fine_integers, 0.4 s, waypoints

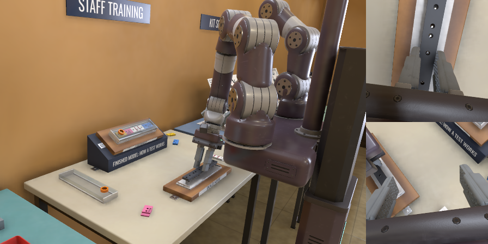R 326 -105 179, 45 62 -65, 86 -50 12, 94. L 256 65 56, 0 32 -95, 100 0 0, 23. Base. Camera -216 936 500, 52 -81 -28, -82 -56 8
32592,-10521,17922,-22089,-13619,-11089,9400,25641,6492,5603,-20476,-20480,-3357,2344,0,0,0

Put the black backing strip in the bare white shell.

32582,-10519,17925,-22095,-13629,-11083,9400,25667,6471,4382,-20483,-20486,-3348,1818,8,-1,-1
